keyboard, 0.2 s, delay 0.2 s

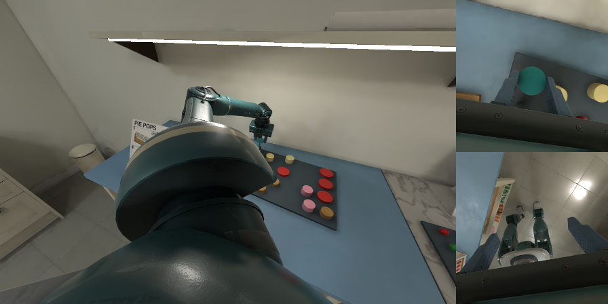R 321 168 -137, 0 100 0, 25 0 -97, 110. L 176 462 689, 13 92 37, 91 3 -41, 42. Base. Head 75 39. Camera 571, 0 62 78, 100 0 0

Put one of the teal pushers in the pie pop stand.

L> a2 r37 x6
